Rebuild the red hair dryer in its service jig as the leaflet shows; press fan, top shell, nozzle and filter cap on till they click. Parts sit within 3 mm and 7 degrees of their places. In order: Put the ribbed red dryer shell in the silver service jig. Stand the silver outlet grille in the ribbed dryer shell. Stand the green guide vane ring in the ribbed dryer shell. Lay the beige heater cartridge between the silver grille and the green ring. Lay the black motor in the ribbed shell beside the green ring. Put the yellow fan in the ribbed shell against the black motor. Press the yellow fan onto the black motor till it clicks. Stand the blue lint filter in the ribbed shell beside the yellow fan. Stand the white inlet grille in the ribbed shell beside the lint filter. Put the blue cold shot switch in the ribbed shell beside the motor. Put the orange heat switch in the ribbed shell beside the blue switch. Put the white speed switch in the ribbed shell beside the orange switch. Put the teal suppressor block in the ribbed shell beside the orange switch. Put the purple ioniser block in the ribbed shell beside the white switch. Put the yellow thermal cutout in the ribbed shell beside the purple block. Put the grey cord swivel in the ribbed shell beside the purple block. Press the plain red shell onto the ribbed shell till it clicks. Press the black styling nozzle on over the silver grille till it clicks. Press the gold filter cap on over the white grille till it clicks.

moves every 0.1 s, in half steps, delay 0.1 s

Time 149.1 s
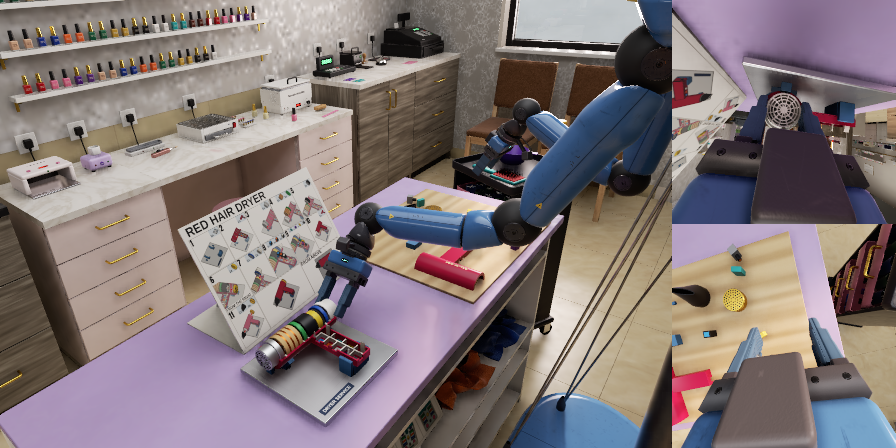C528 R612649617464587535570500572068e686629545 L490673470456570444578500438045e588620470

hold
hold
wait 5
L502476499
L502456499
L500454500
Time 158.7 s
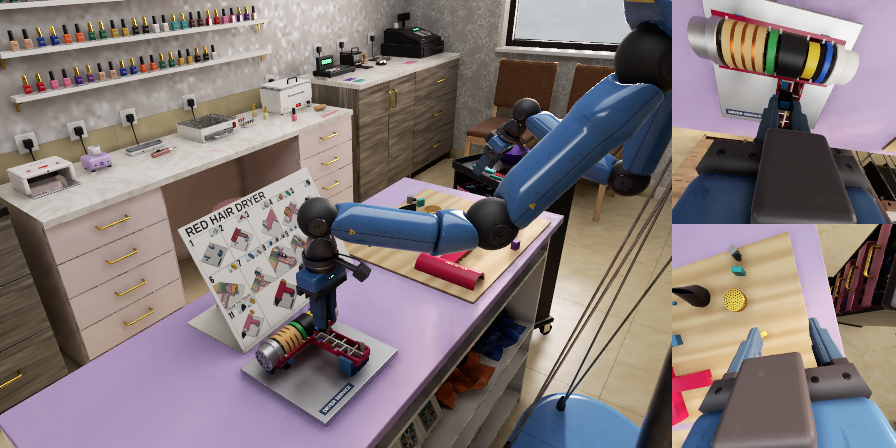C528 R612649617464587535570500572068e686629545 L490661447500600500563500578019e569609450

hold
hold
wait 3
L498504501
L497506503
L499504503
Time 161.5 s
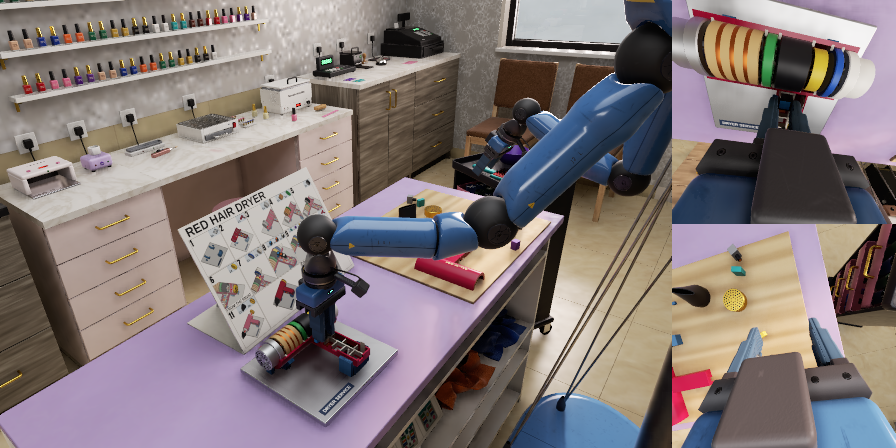C528 R612649617464587535570500572068e686629545 L489669447500600500563500578019e569609451

L502502499500500500506
hold
hold
hold
hold
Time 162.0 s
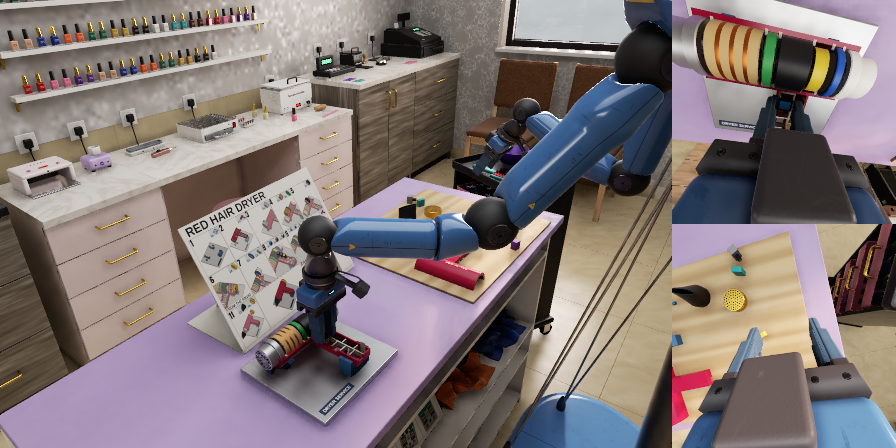C528 R612649617464587535570500572068e686629546 L489670447500600500563500578025e569609451

hold
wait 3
L500488500
L500480500
L501484502
hold
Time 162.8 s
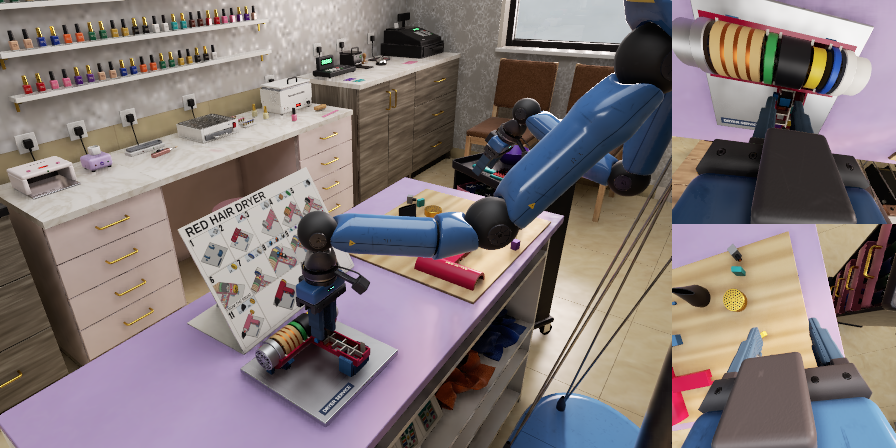C528 R612649617464587535570500572068e686629545 L489667447500600500563500578025e569609451

L500500500
hold
hold
hold
L501484513500504500507
L505472531500510500500
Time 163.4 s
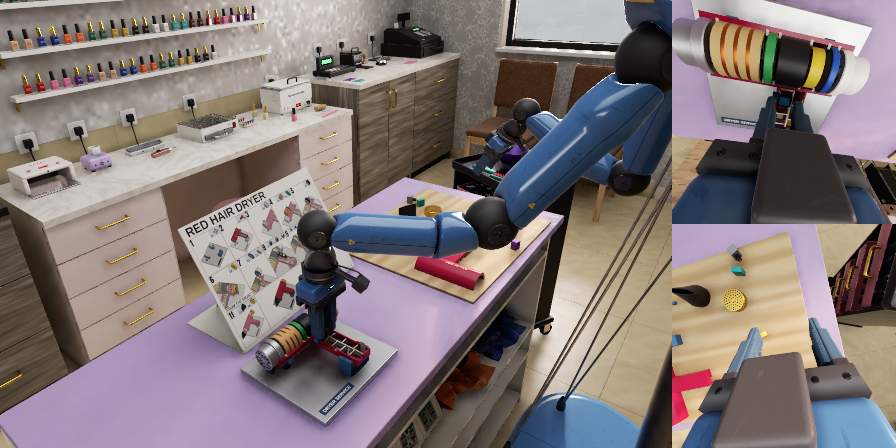C528 R612649617464587535570500572068e686629545 L489667447500600500563500578025e569609451

L509468561500520500500
L515470590500530500500
L523474610500538500500
L532480619499542498500
L538486619499544498500
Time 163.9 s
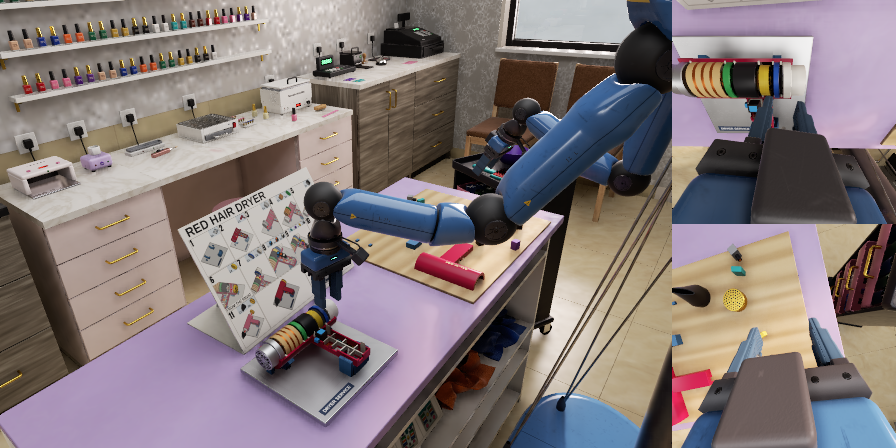C528 R612649617464587535570500572068e686629545 L492659466499600500579501562032e571611459

L542488617500544500500
L550490616502544499500
L557490613502544499500
L565492609500544500500
L569496605500544500500
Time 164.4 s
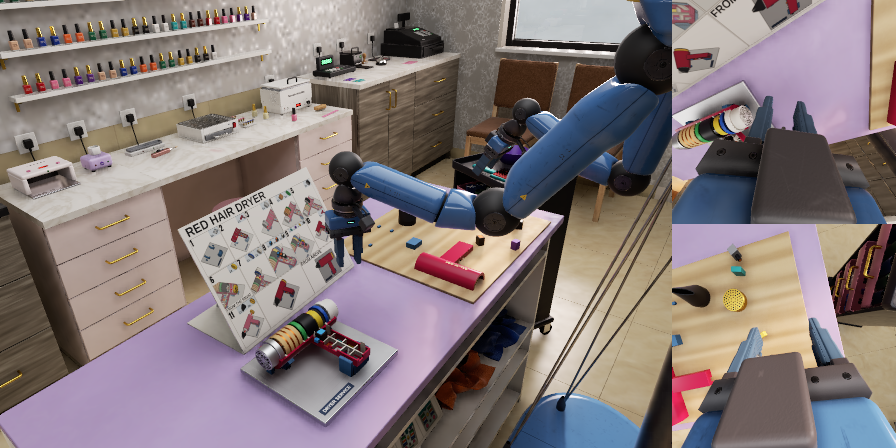C528 R612649617464587535570500572068e686629546 L505656499500600500597500524032e578614471

L574496601502546499500
L579496597502546499500
L585498592501546497500
L592498587499546498500
L597498583500548500500
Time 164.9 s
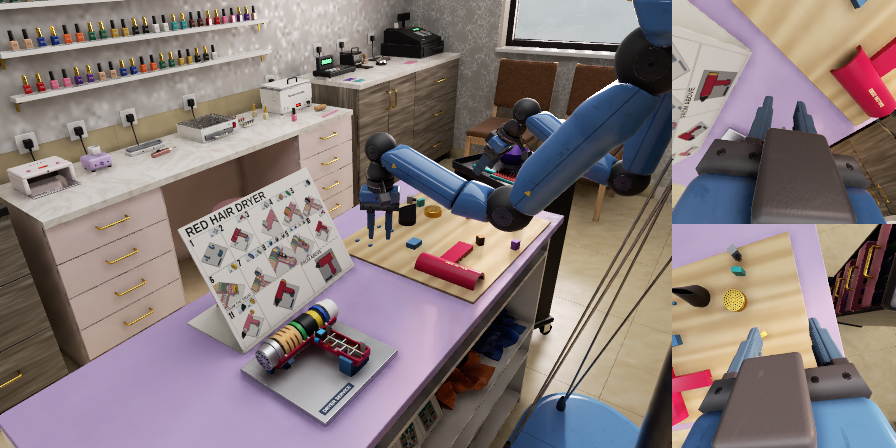C528 R612649617464587535570500572068e686629546 L526655526500600500598500481032e588617481

L600502577502548499500
L604502570502548499500
L610504564500548500500
L613504556499548498500
L615506549501548497500
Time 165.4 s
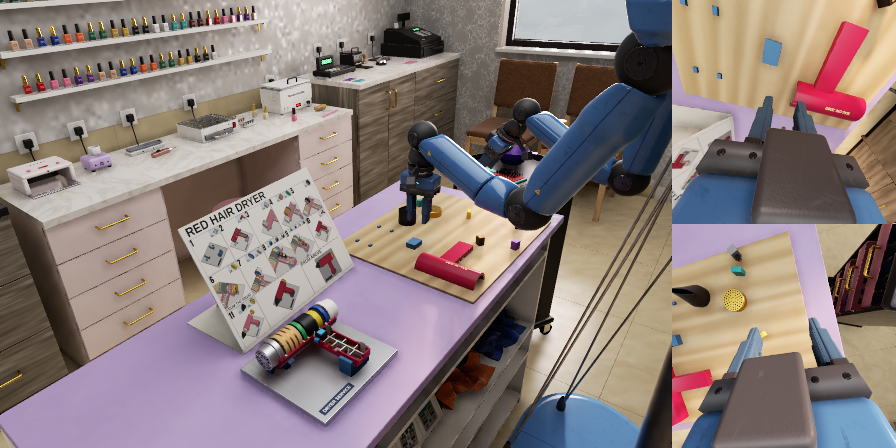C528 R612649617464587535570500572068e686629546 L554655547499600500579501439032e601620486

L616510542502550499500
L616512533502548499500
L606516524499544498500
L592520517499538498500
L575524511502532499500
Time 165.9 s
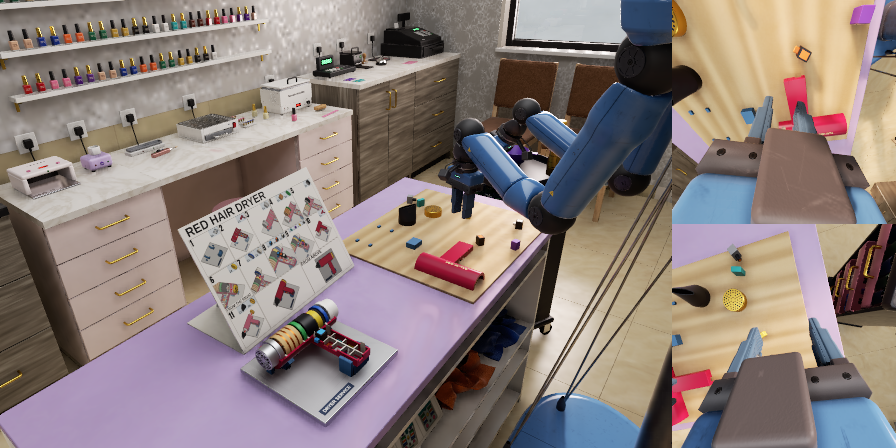C528 R612649617464587535570500572068e686629546 L585659557499600500544500410032e614623486

L557528506502524499500
L533532501499514498500
L512530502
L503522501
L500514500
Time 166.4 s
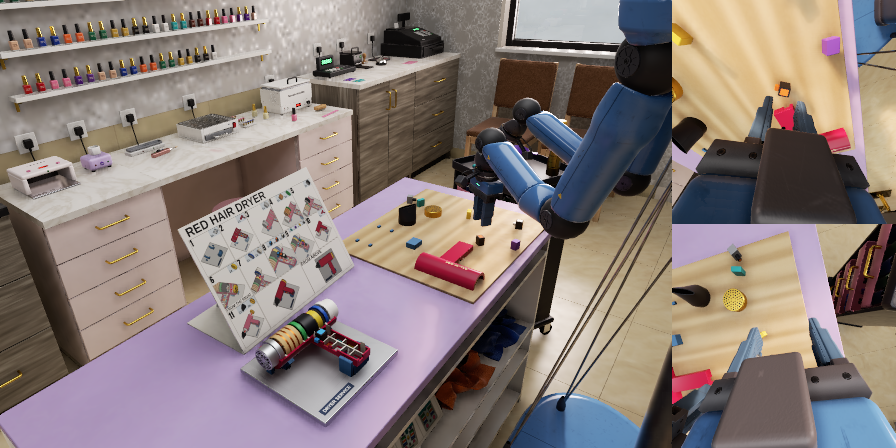C528 R612648617464587535570500572068e686629546 L598666559500600500526500403032e619624484

hold
hold
hold
hold
hold
L499516498500504500500
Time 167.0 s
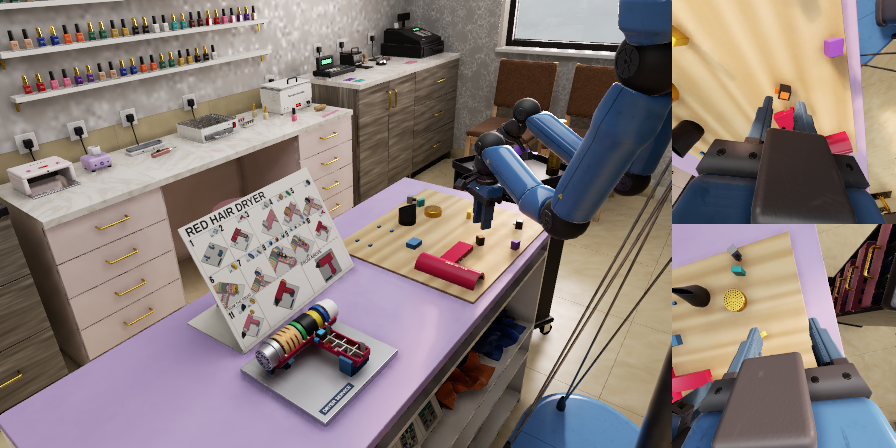C528 R612649617464587535570500572068e686629545 L598668559500600500526500404032e619624484

L497532497500506500500
L496540495
L499540498503502501500
L500530500
L500518500
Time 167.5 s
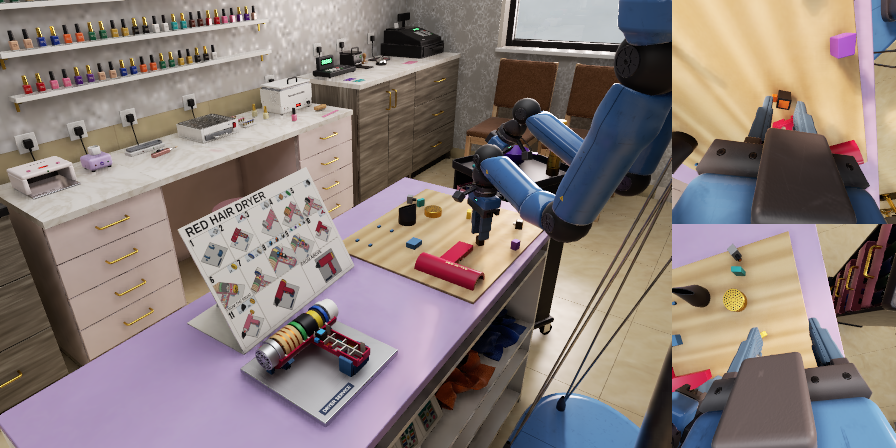C528 R612649617464587535570500572068e686629545 L598677559500600500523500403032e619625482

L500508500500500500500
hold
hold
L500498500500500500468
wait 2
L500500500
hold
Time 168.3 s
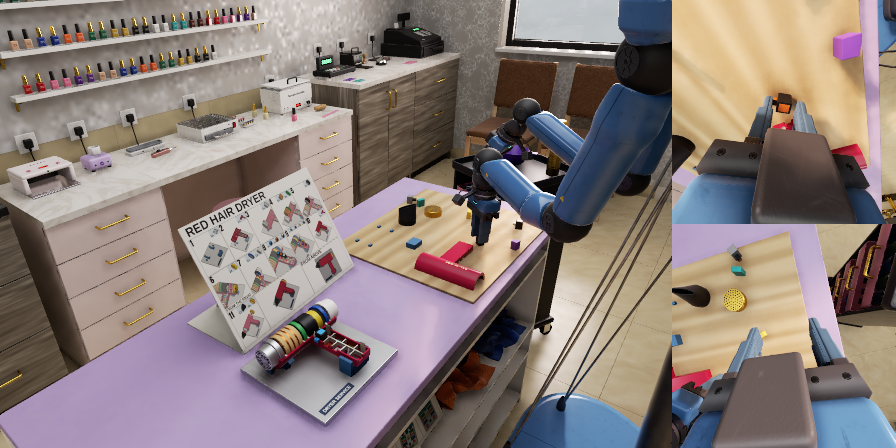C528 R612649617464587535570500572068e686629545 L598679559500600500523500403032e619625482

hold
hold
hold
L500480500
L496458495503496501500
L476442475508486503500
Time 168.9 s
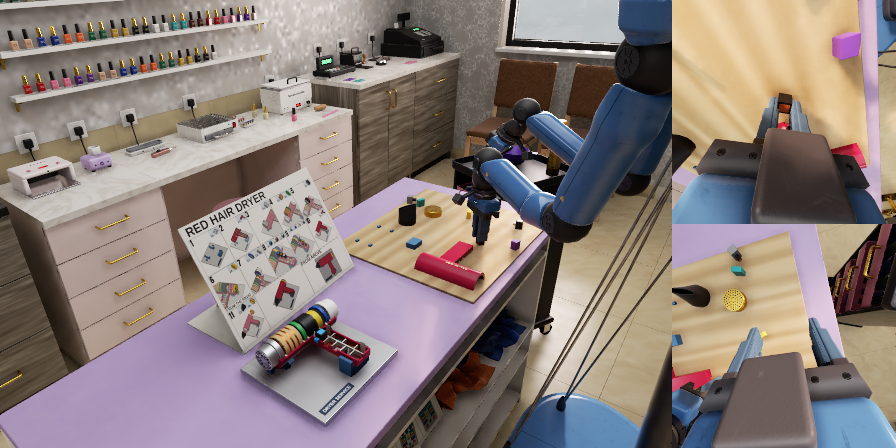C528 R612649617464587535570500572068e686629545 L598677559500600500523500403019e619625482

L453438451512472503500
L431446430512460503500
L418458416510452502500
L413468409505448502500
L411474405503448501500
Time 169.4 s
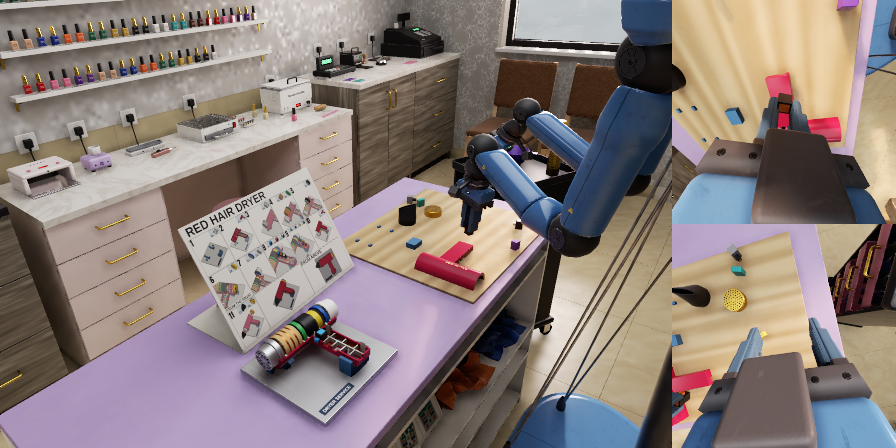C528 R612648617464587535570500572068e686629546 L584663544496599510550511414019e619628470

L411478405503446501500
L411482405503446501500
L411484404503446501500
L410486402500446500500
L410490402500446500500
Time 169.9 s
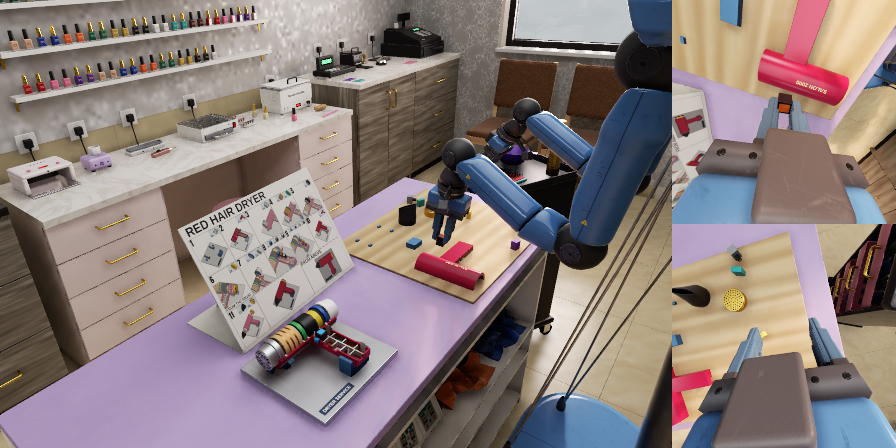C528 R612649617464587535570500572068e686629546 L560656519491599510585513449019e618629461

L410492402500446500500
L411492404500446500500
L410492402500446500500
L410494402499446498500
L410494402501446497500
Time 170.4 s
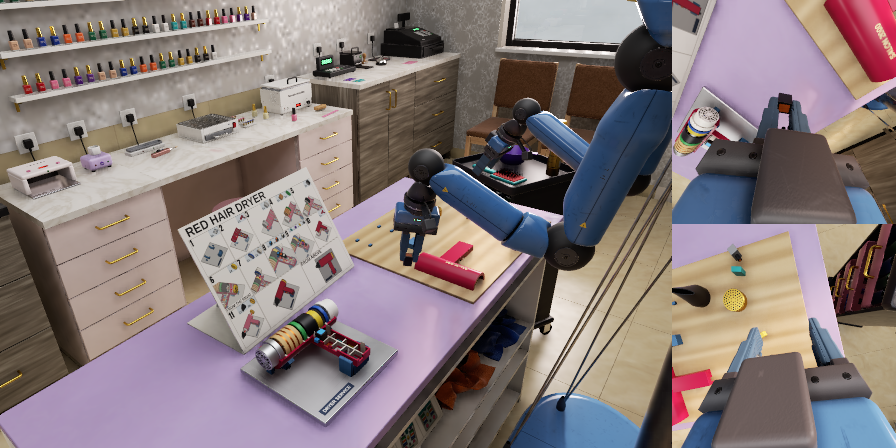C528 R612649617464587535570500572068e686629546 L535654492488599506599513497019e610628460

L412496401501446497500
L412500401501446497500
L412500403501446497500
L413502405500446496500
L421504412502450495500
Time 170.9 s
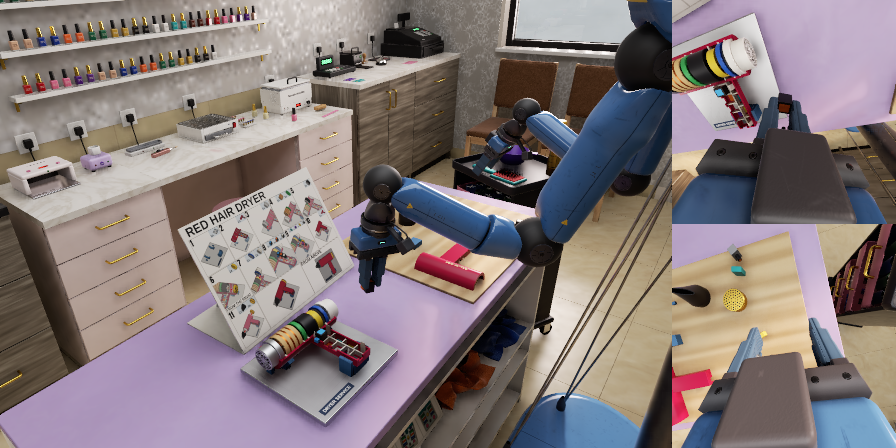C528 R612649617464587535570500572068e686629545 L511653466489599502588509546019e592623457

L431508421501456493500
L443512433501464491500
L456514449501472491500
L473520468499482494500
L487524486499492494500
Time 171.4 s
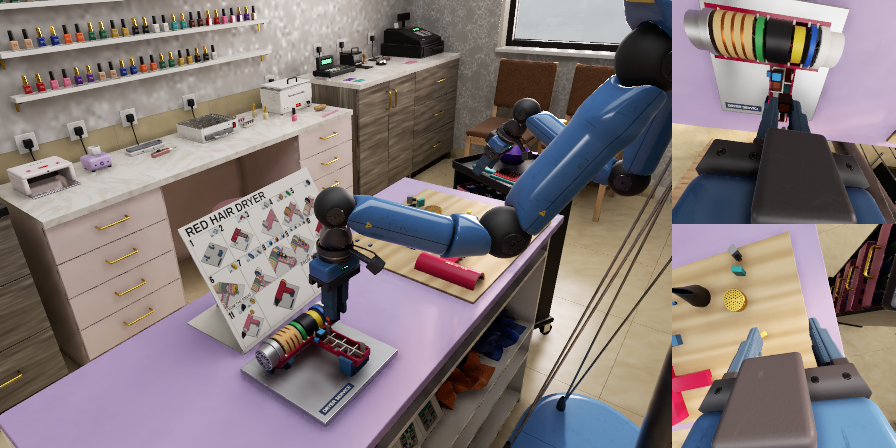C528 R612648617464587535570500572068e686629545 L494656446497600500566502575019e574613450

L498522494
L499514498
L500506500
hold
hold
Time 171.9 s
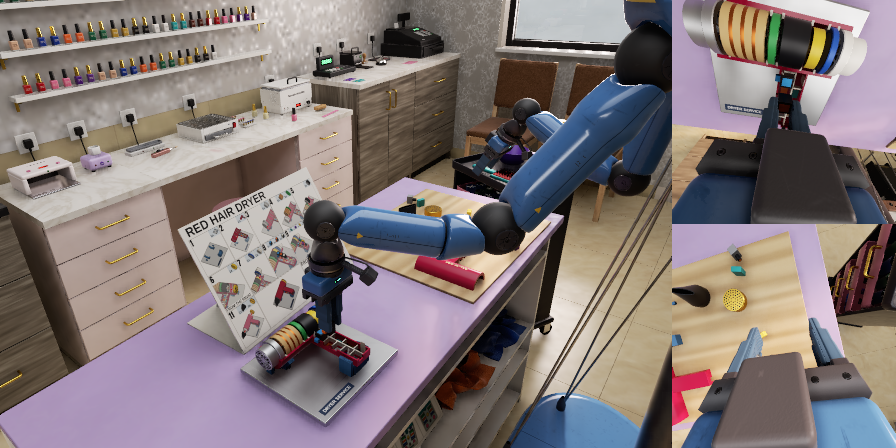C528 R612649617464587535570500572068e686629545 L493661444500600500563500578019e572611449

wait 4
L501508502
L501518502
L501524502
L501522502
L498516501
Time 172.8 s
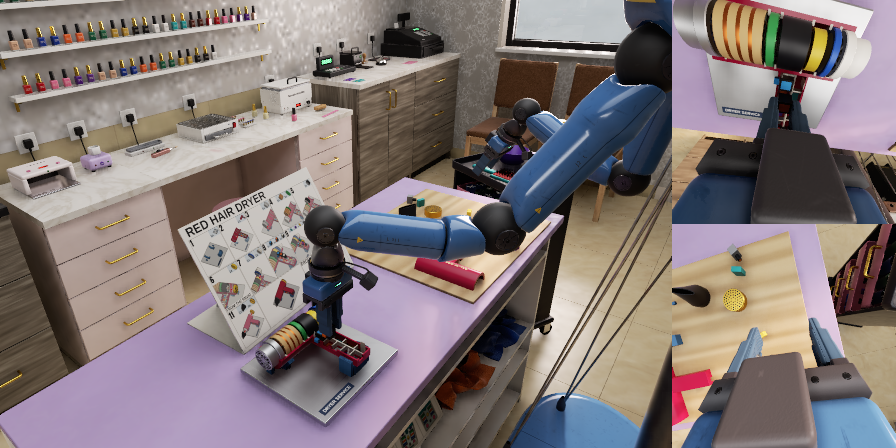C528 R612649617464587535570500572068e686629545 L493664445500600500563500578019e572612450

L497508499
L498504496
L498504496
L500504496
L504504494
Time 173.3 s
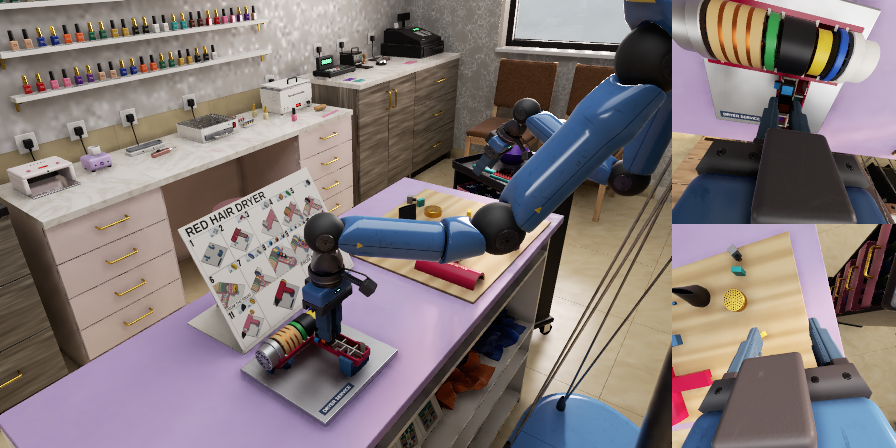C528 R612649617464587535570500572068e686629545 L492667445500600500563500578019e572611449

L506504493
L507506495
L504508498
L502510499
L501510502
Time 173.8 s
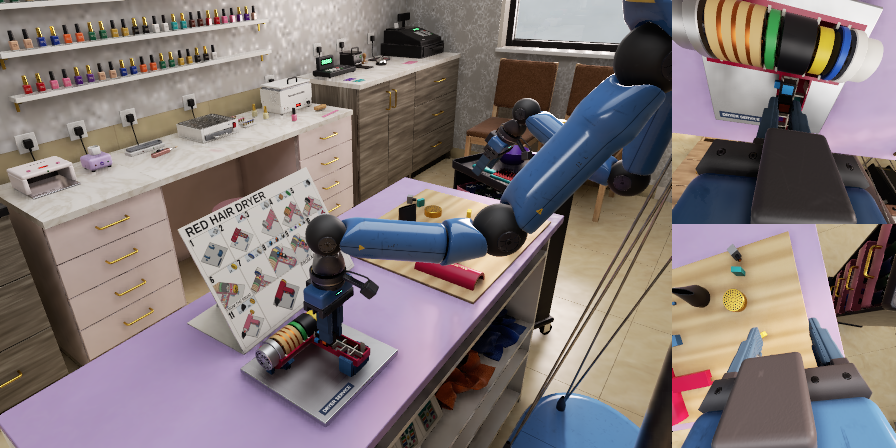C528 R612649617464587535570500572068e686629546 L493668444499600500563500578019e573612449

L501510502
hold
hold
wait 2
L500502500500498500510
L500502500500498500506
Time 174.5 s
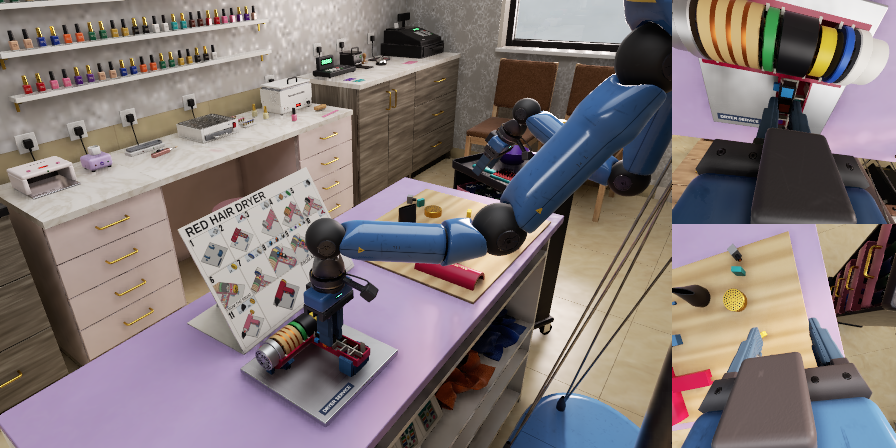C528 R612649617464587535570500572068e686629545 L493670444500600500563500578019e572612449

L500502500500500500500
hold
hold
hold
hold
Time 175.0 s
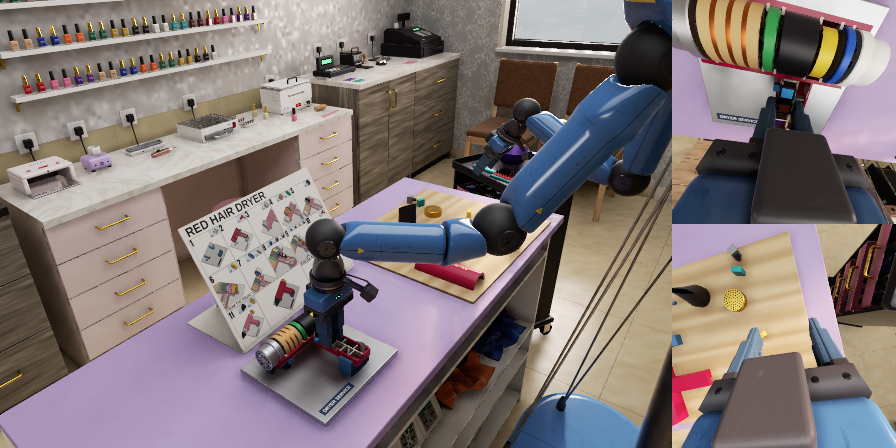C528 R612649617464587535570500572068e686629545 L493670444500600500562500578025e572612449

hold
hold
L500498500
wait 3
L500496500
L500494500
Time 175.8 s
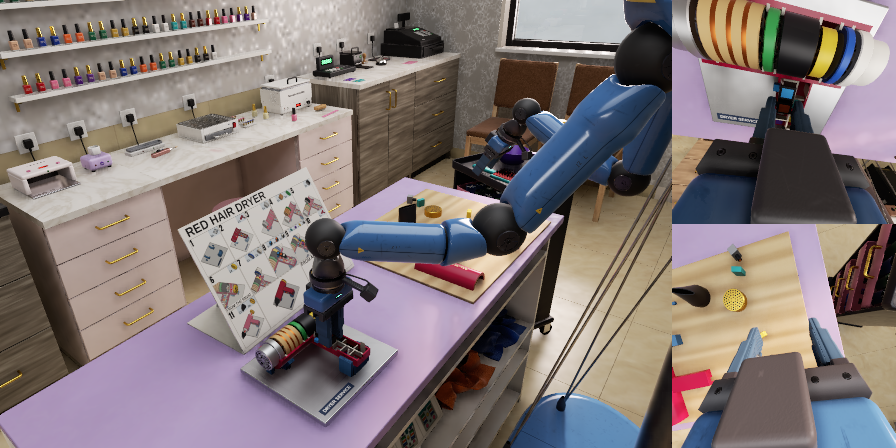C528 R612649617464587535570500572068e686629546 L493670444500600500562500578025e572612449

hold
hold
hold
L507482506500502504507
L515464515499506509500
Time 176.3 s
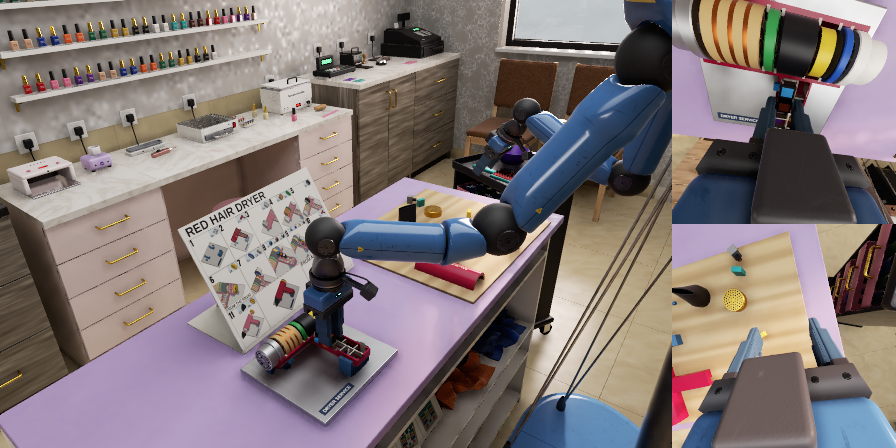C528 R612649617464587535570500572068e686629545 L493669445499600500563500578025e572612449

L538456538502514510500
L562456558503522512500
L580462574504526509500
L591470585505530507500
L594476588505532507500
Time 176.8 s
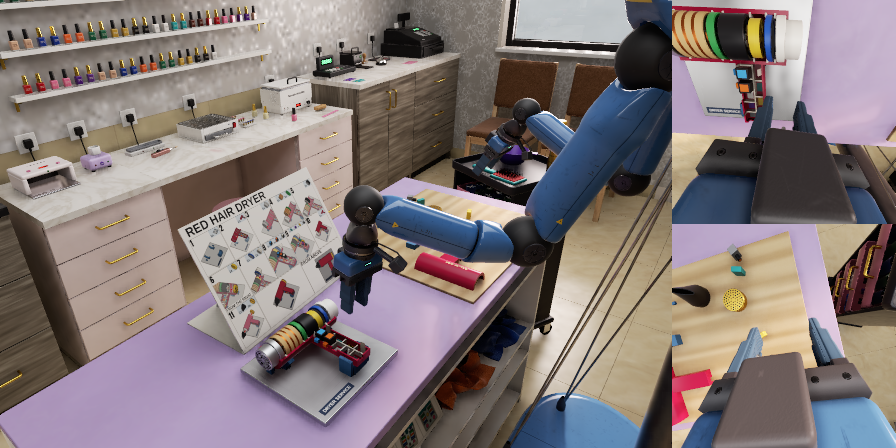C528 R612649617464587535570500572068e686629546 L507658459490599503575506566032e588621454

L594480588504532505500
L595484590505532502500
L595486590507534501500
L597488589507534501500
L598488591507532501500
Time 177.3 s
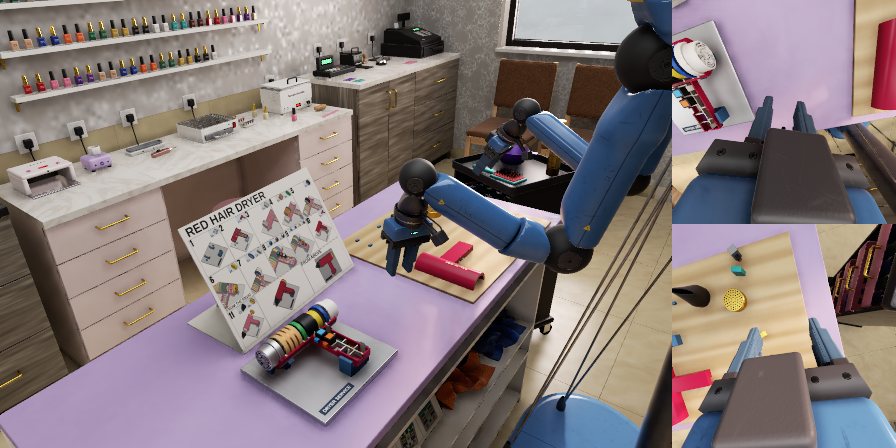C528 R612649617464587535570500572068e686629546 L533653483487599511591507540032e609628457

L598490591507532501500
L598492591508534499500
L600494590508534499500
L599494588508534499500
L599496588507534497500
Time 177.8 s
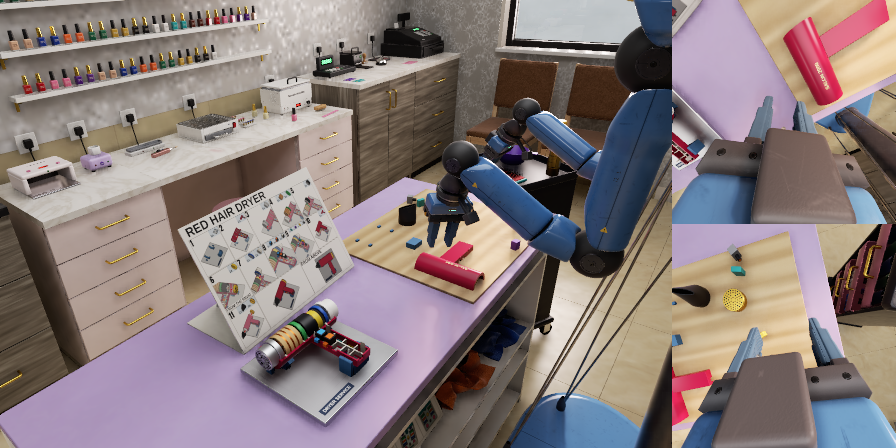C528 R612649617464587535570500572068e686629546 L560650507491597520599507511032e623630456

L600498590505532496500
L600498590505532496500
L600500590506534498500
L600502590503534497500
L599504588503532497500
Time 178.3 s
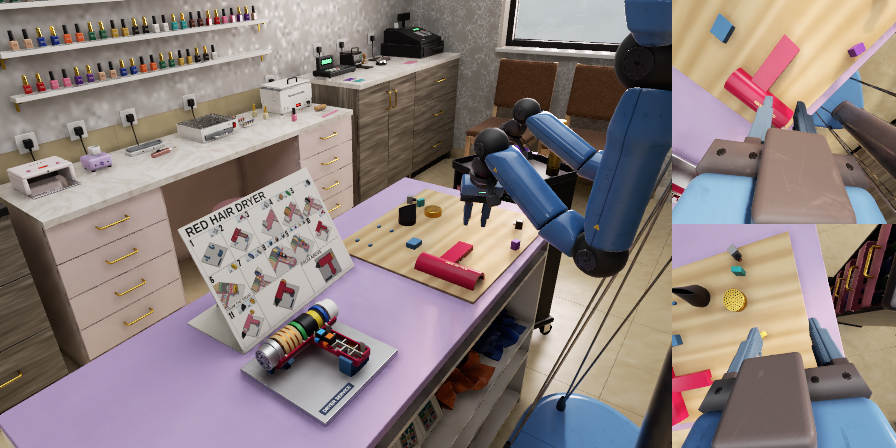C528 R612649617464587535570500572068e686629546 L587650531499597525598506481032e625630456

L595506583500530496500
L586510574498528496500
L568512558497522497500
L548514540494516496500
L527512521494508496500
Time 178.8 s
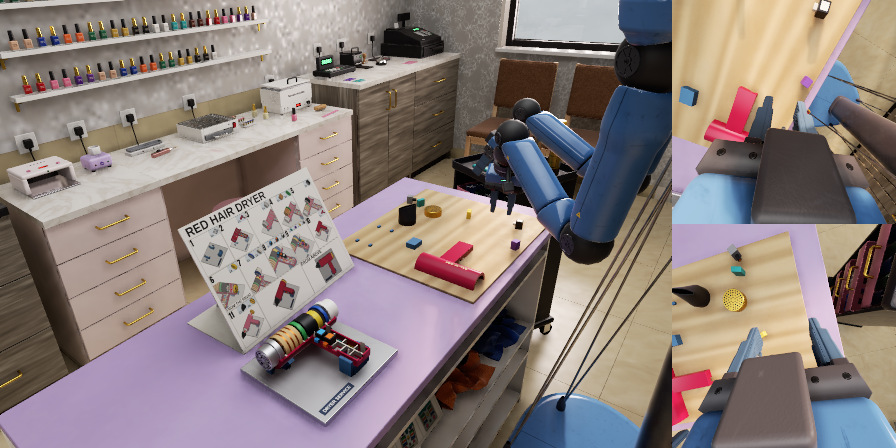C528 R612649617464587535570500572068e686629546 L609653550508597522590503457032e623629466

L512510508495504498500
hold
hold
hold
B500497500
B500488500
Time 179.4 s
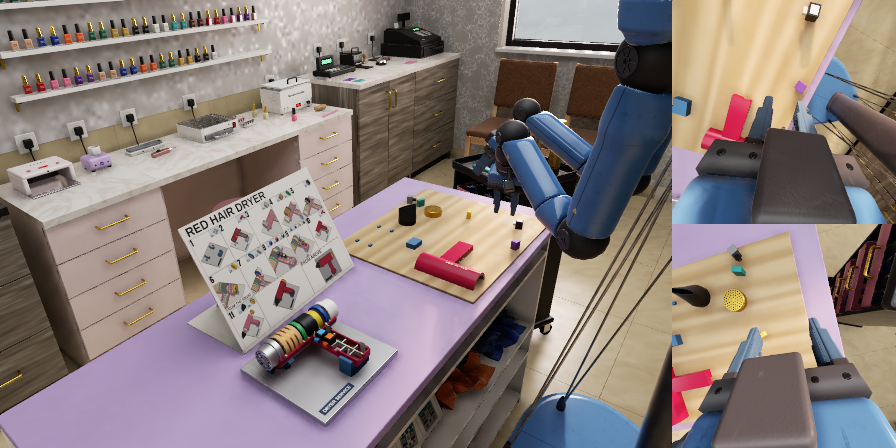C528 R612649617464587535570500572068e686629545 L611654552510598519589500455032e623628470

B500476500
L505500507 B500465501
B500457501
B500452500
B501452500
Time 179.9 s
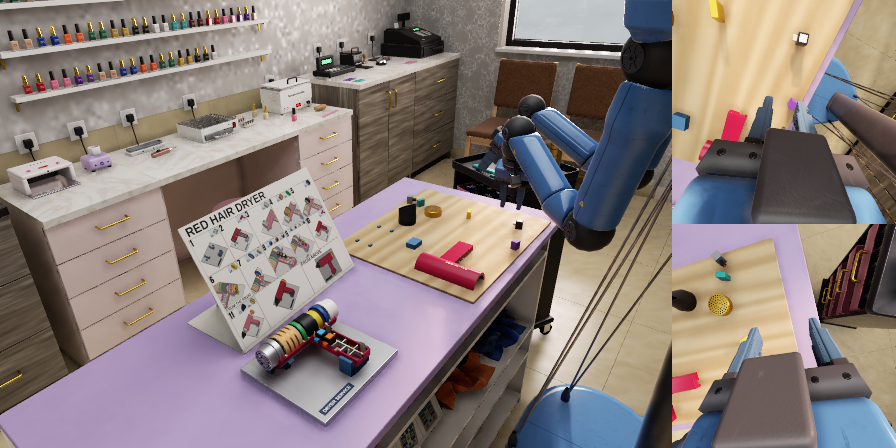C528 R620648627464587535569500572068e695629557 L620654563510598519589500455032e632628481

B501456501
B500464501
B500475500
B500487500
hold
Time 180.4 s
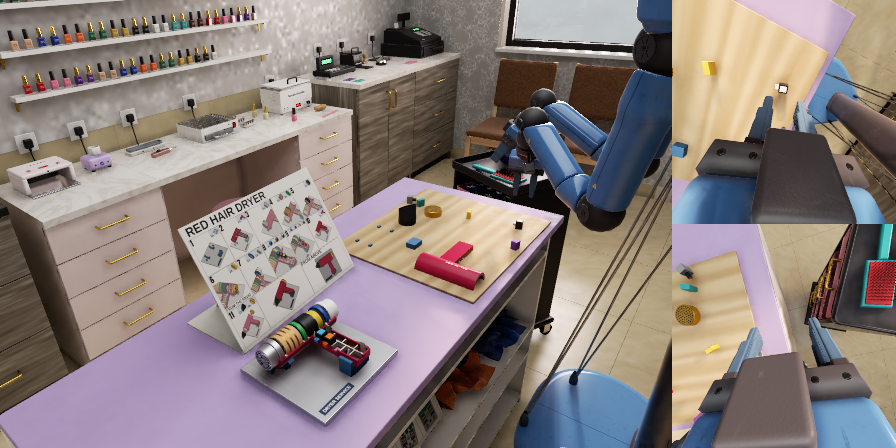C528 R634649645464587534569500572068e708629574 L634654581509598518589500455032e645628498

hold
hold
hold
hold
hold
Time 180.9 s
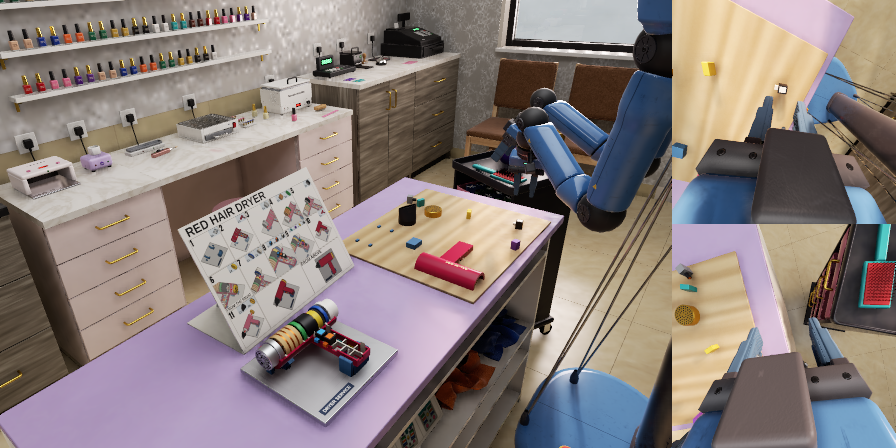C528 R634648645464587535569500572068e708629574 L633654580510598519589500455032e646628498

R500506500 L500506500
R499518498e500518500 L499520498e500518500
R499532498e500536500 L499534498e500536500
R499540498e500544500 L499540498e500544500
R500536500e498542501 L501534502e499542503
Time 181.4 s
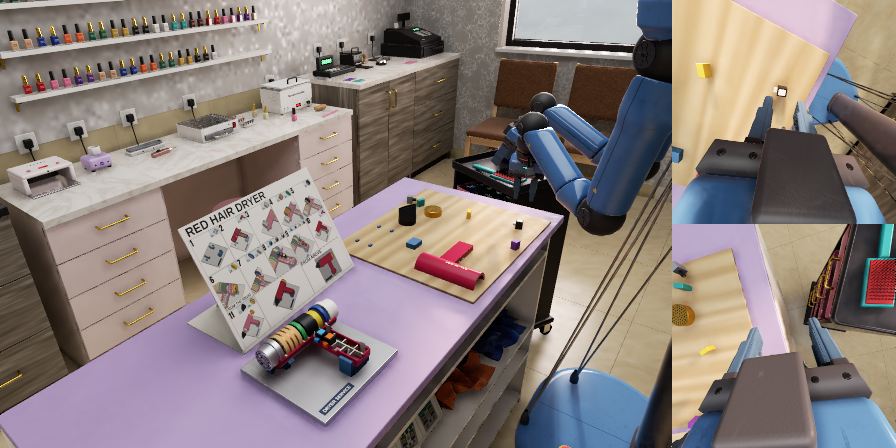C528 R635653645464587535569500572068e709633574 L634659581509598519589500455032e646632498

R501526502e498530501 L501524502e499528503
hold
hold
hold
hold
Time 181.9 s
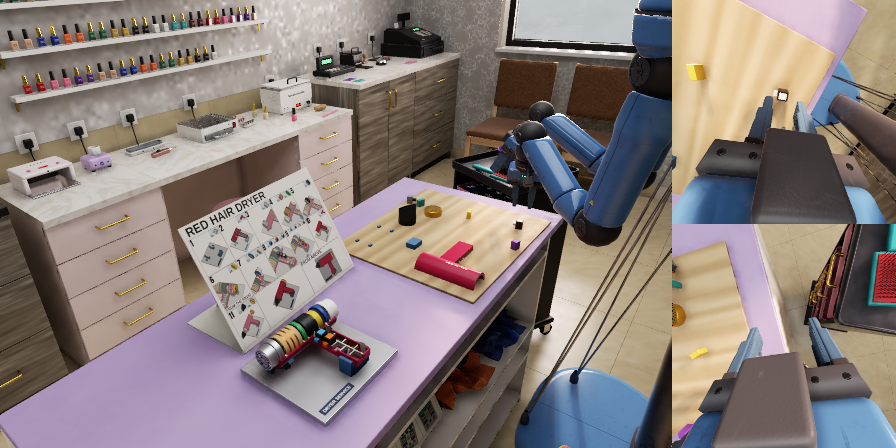C528 R634658646464587535569500572068e708639575 L634664581509598519589500455032e646638499

hold
L500510500
L500518500
L500518500
L499512498
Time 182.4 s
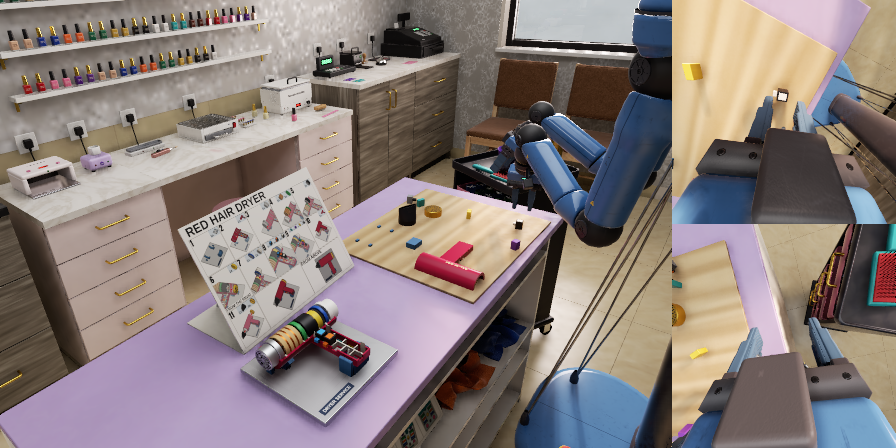C528 R634658645464587534569500572068e708639574 L634666581510598519589500455032e646638498

hold
L500502500
hold
hold
hold
L500514500
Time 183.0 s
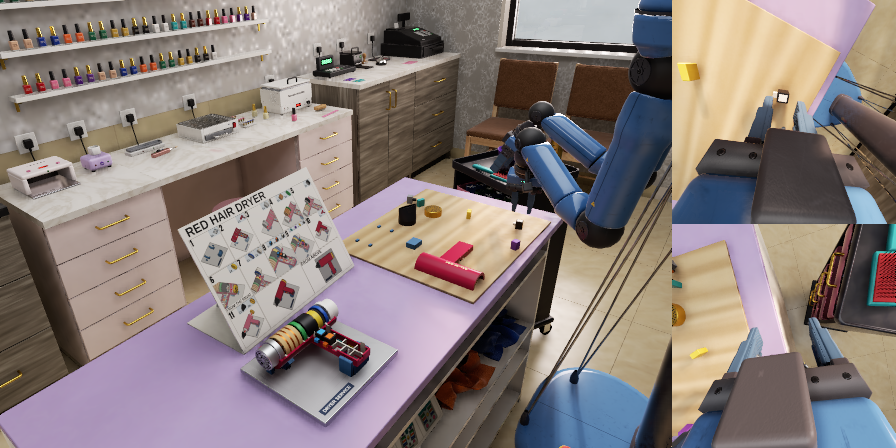C528 R634658645464587535569500572068e708639574 L634668581509598519589500455032e646639497

L498530501
L498538501498500501500
L500538500
L502530499
L500518500
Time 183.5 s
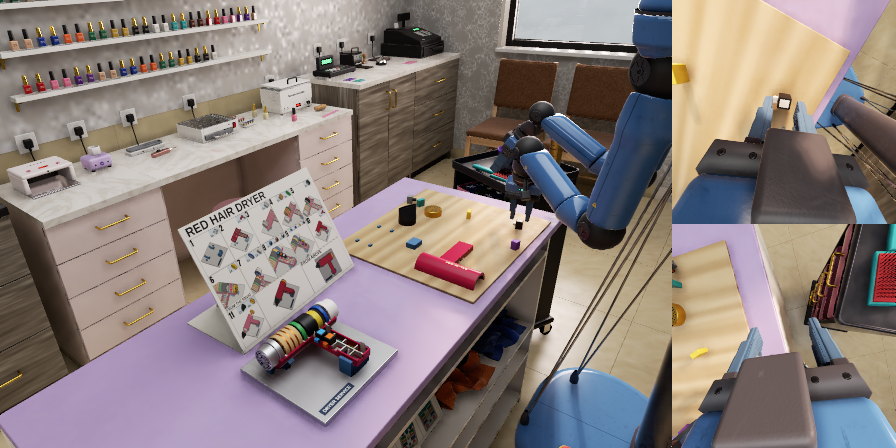C528 R634658645464587535569500572068e708639574 L634676581509598518589500455032e647639496

hold
L500502500
hold
hold
hold
L500498500500500500468
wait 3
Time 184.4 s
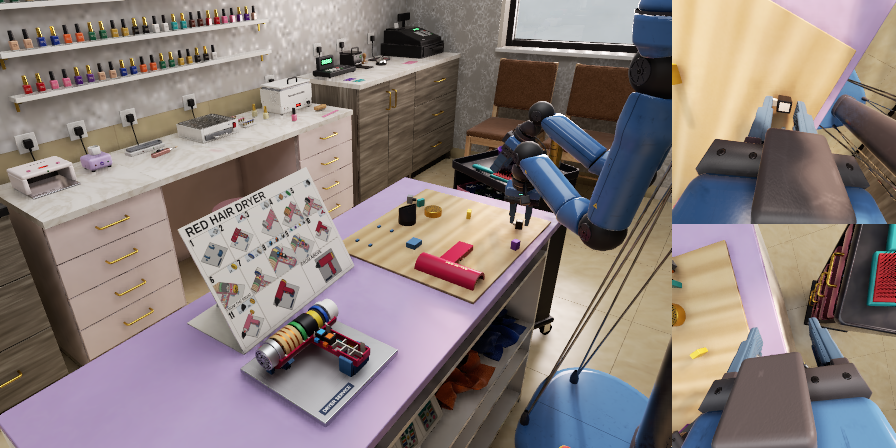C528 R634658645464587535569500572068e708639574 L634678581509598518589500455032e647639495

hold
hold
hold
hold
L500480500503500501500
L496458495505500502500
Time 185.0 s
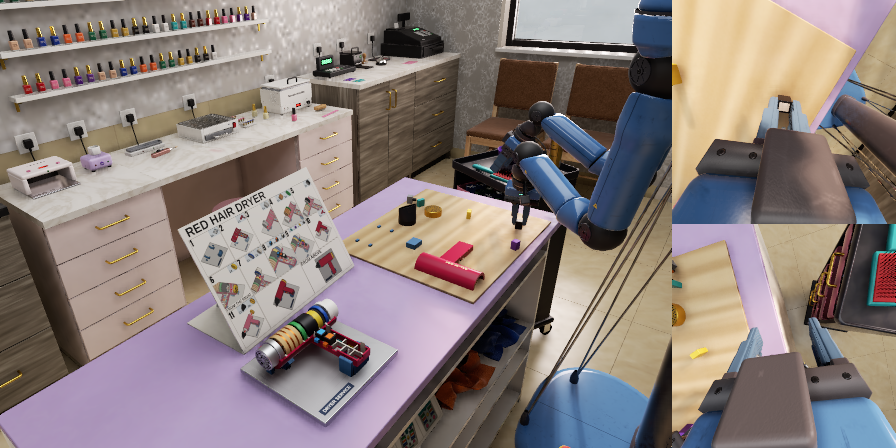C528 R634658645464587535569500572068e708639574 L634678581509598518589500455019e647639495

L475446478514494503500
L451442456524486505500
L428448433522480506500
L413460420516476506500
L408470413512474508500
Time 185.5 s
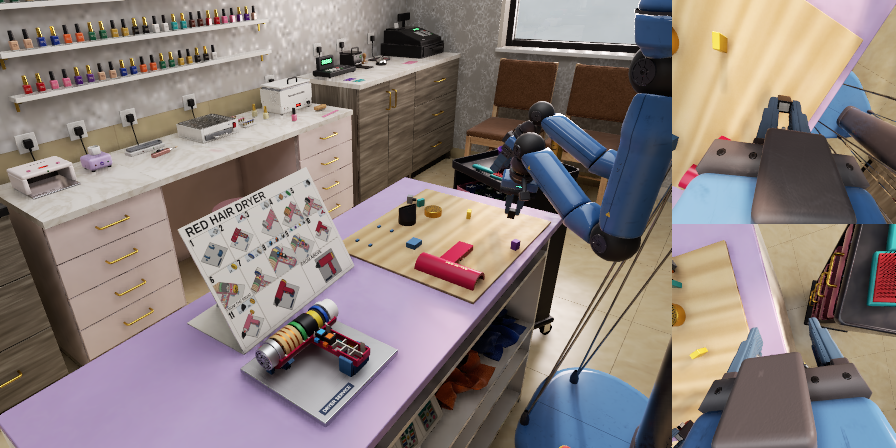C528 R634658645464587534569500572068e708639574 L621663570502594534594510466019e649640485

L407476411508474508500
L407482411503474507500
L407484410501472508500
L408486407499472509500
L407488405497472508500
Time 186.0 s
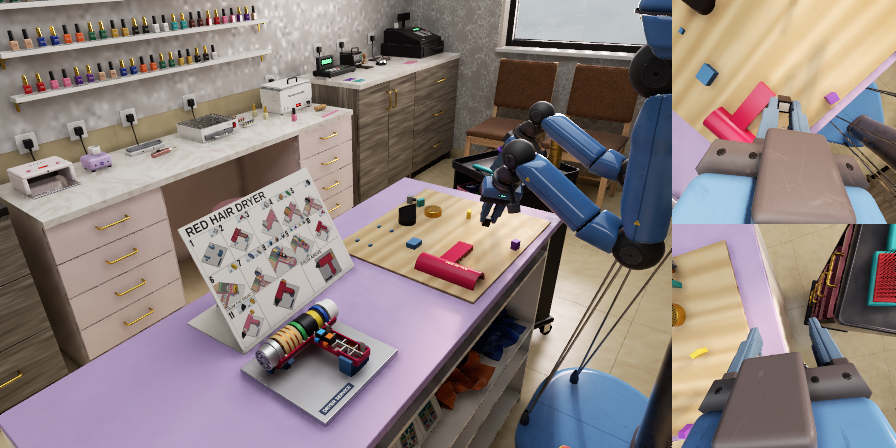C528 R634658645464587534569500572068e708639574 L596657546487591539598517491019e656640476

L405488406497474508500
L405488406496474506500
L406492403495472504500
L406492403495472504500
L407494405495472504500
